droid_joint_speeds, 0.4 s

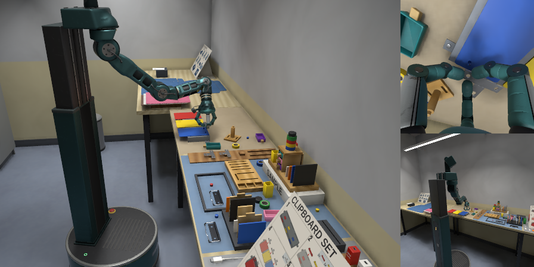R joints -34 41 59 -40 -109 -82, 528 217 869, 1 0 -100, -27 96 0, 15, tips 0 -14 135, 15 8 136, -14 8 136. Torso joints 691. Base. Camera 700 -1463 1569, -11 91 -40, 99 13 1

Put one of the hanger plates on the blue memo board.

[0.03, -0.05, 0.00, 0.00, 0.07, -0.01, 1.00, 0.000, 0.000, 0.000, 0.000, 0.000, 0.000, 0.000, 0.000, 0.000, 0.000, 0.001, 0.000, 0.000]
